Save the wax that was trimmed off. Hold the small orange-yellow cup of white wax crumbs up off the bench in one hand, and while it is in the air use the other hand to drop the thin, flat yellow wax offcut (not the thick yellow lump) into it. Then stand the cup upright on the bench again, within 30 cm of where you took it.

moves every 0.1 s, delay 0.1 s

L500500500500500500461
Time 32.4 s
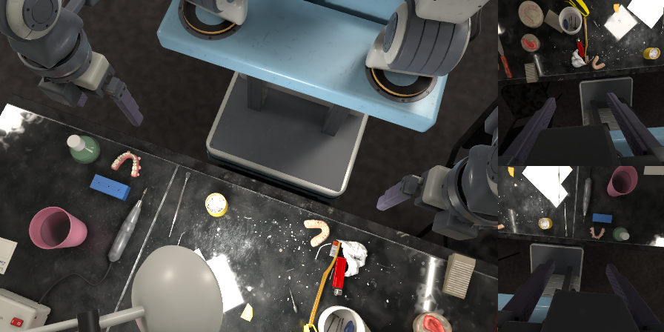C575 R449635308500600500406500534080e483554371 L558636270500600500406500534080e570554340

R502508496499498501500 L495506496499500501500
R504520490497494504500 L489515490498501502500
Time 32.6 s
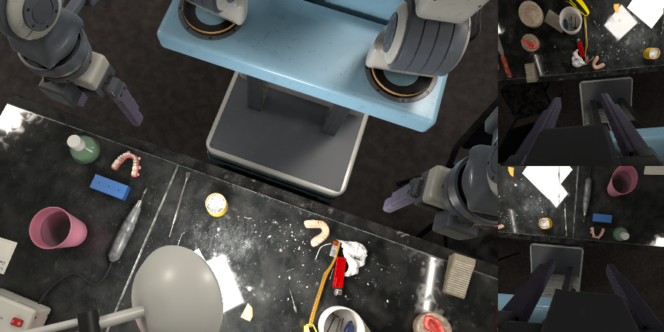C575 R449636308500600500406500534080e483554371 L558636270500600500406500534047e570554340

R508536483495489507500 L479527483496502503500
R512549477492485509500 L471537477494502504500
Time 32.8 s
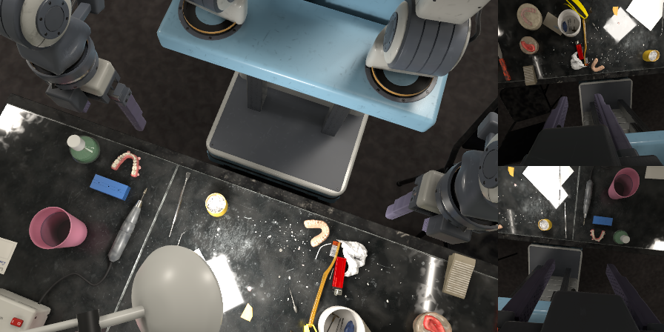C575 R450639306498600498405498530080e482554371 L555638268499600499406499535041e570554339

R514557474490482510500 L466544474493502505500
R515560473489481510500 L464546472493502506500
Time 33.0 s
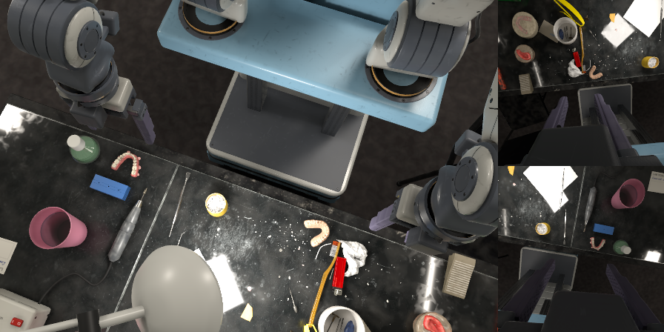C575 R452648302493600494403494522080e482554369 L550645264497600495407499536041e569554335

R515559474488480510500 L463547472492503506500
R515558474488479509500 L463547472492503506500
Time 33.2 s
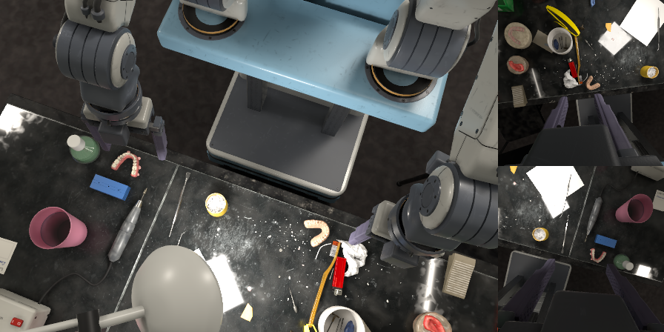C575 R454658298488598486401489512080e481554366 L544653259493599492407497537041e567555329

R516555475488479506500 L463547473492502505500
R516552476488478503500 L463546473491502505500
